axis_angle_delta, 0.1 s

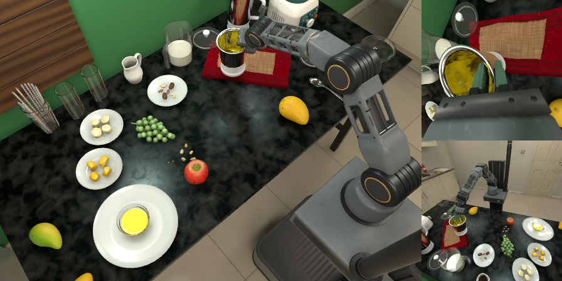R 719 -99 186, 55 -25 -80, -64 -74 -22, 16. Camera 88 589 1056, 39 -32 -86, -64 -77 -1

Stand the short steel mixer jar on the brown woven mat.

position: 0.9 -4.9 -0.9; rotation: 0.21 -0.05 -0.98 9.2; gripper: 0.0
